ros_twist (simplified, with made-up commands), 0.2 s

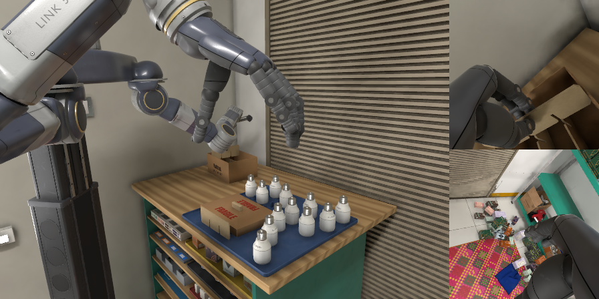R 482 -343 435, 0 0 -100, 100 0 0, 96, tips 15 -12 123, 21 106 124, 4 106 125, -13 107 122, -28 104 102. L 207 768 130, -7 7 -100, 62 -78 -9, 0, tips 14 -39 124, 23 -52 125, 5 -52 125, -10 -43 56, -22 -42 51. Base. Camera 540 -701 510, -22 94 -25, 98 21 -4

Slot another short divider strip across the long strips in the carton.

right_twist: {linear: {x: 0.000, y: 0.000, z: 0.000}, angular: {x: 0.00, y: 0.00, z: 0.00}}
right_gripper: {position: 0.096}
right_thumb: {thumb_x: 0.000, thumb_y: 0.000, thumb_z: 0.000}
right_index: {index_x: 0.000, index_y: 0.000, index_z: 0.000}
right_middle: {middle_x: 0.000, middle_y: 0.000, middle_z: 0.000}
right_ring: {ring_x: 0.000, ring_y: 0.000, ring_z: 0.000}
right_little: {little_x: 0.000, little_y: 0.000, little_z: 0.000}
left_twist: {linear: {x: -0.001, y: 0.001, z: -0.073}, angular: {x: 0.00, y: 0.00, z: 0.28}}
left_gripper: {position: 0.000}
left_thumb: {thumb_x: 0.000, thumb_y: 0.000, thumb_z: 0.000}
left_index: {index_x: 0.000, index_y: 0.000, index_z: 0.000}
left_middle: {middle_x: 0.000, middle_y: 0.000, middle_z: 0.000}
left_ring: {ring_x: 0.000, ring_y: 0.000, ring_z: 0.000}
left_little: {little_x: 0.000, little_y: 0.000, little_z: 0.000}
cmd_vel: {linear: {x: 0.000, y: 0.000}, angular: {z: 0.00}}
